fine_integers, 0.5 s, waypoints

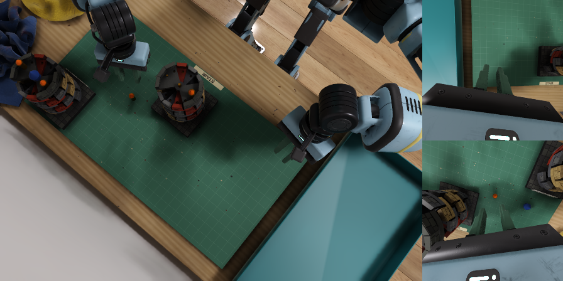R 562 -120 131, 19 10 -98, 50 -87 1, 29. L 481 286 162, 42 -9 -90, -20 -98 1, 18. Base. Camera 689 250 1080, -14 -12 -98, -63 77 -1
56209,-12025,13126,-29710,-7991,-3222,2923,48131,28632,16230,29999,-3034,6785,1806,0,0,0

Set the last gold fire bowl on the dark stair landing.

56978,-12572,7095,-29709,-7983,-3220,2923,48150,28643,16165,30005,-3034,6778,1806,-20,-14,-1
